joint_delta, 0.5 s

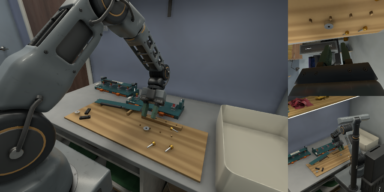R joints 11 37 97 -10 84 -11, 416 -103 95, -63 -5 -78, 8 -100 0, 28. Torso joints 438. Base. Camera 11 -287 377, 81 42 -41, 46 -89 1

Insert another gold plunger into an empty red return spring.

R638549513565570586500 B500500500
